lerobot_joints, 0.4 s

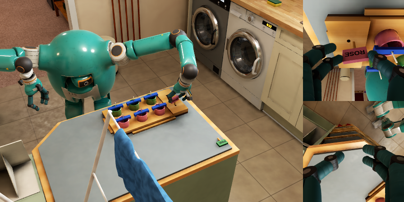R joints 139 79 -83 126 121 -87 -74, 379 -154 149, -6 6 -100, -86 50 9, 31, tips 0 -25 146, 12 24 147, -12 23 147. L joints 84 113 -57 91 -60 108 -65, 357 507 108, -37 -17 -91, 33 -94 4, 48, tips 0 34 147, 12 -37 146, -12 -26 147. Torso joints 341. Base. Camera 1636 279 1120, -78 6 -62, 9 100 -2
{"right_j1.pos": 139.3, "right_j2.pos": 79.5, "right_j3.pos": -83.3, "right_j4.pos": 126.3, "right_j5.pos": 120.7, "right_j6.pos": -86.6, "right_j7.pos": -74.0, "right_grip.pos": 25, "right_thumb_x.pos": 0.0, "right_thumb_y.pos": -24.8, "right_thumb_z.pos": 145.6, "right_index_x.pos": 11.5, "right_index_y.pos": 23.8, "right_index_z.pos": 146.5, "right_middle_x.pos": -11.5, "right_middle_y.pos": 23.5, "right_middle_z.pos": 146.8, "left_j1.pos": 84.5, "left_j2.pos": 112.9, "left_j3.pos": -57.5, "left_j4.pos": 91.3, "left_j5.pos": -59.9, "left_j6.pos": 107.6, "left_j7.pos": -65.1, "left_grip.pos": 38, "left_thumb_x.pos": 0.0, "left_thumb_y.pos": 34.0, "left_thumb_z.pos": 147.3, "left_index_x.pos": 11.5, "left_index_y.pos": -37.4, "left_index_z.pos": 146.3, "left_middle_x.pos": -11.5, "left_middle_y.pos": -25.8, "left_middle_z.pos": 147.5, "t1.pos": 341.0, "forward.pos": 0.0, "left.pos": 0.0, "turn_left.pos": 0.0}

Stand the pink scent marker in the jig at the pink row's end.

{"right_j1.pos": 139.5, "right_j2.pos": 79.5, "right_j3.pos": -83.2, "right_j4.pos": 126.2, "right_j5.pos": 120.9, "right_j6.pos": -86.9, "right_j7.pos": -73.9, "right_grip.pos": 25, "right_thumb_x.pos": 0.0, "right_thumb_y.pos": -25.4, "right_thumb_z.pos": 145.8, "right_index_x.pos": 11.5, "right_index_y.pos": 24.0, "right_index_z.pos": 146.5, "right_middle_x.pos": -11.5, "right_middle_y.pos": 23.7, "right_middle_z.pos": 146.7, "left_j1.pos": 96.1, "left_j2.pos": 113.8, "left_j3.pos": -69.8, "left_j4.pos": 93.4, "left_j5.pos": -62.2, "left_j6.pos": 107.9, "left_j7.pos": -73.0, "left_grip.pos": 27, "left_thumb_x.pos": 0.0, "left_thumb_y.pos": 28.5, "left_thumb_z.pos": 146.1, "left_index_x.pos": 11.5, "left_index_y.pos": -37.1, "left_index_z.pos": 146.3, "left_middle_x.pos": -11.5, "left_middle_y.pos": -17.8, "left_middle_z.pos": 145.6, "t1.pos": 339.5, "forward.pos": 0.0, "left.pos": 0.0, "turn_left.pos": 0.0}
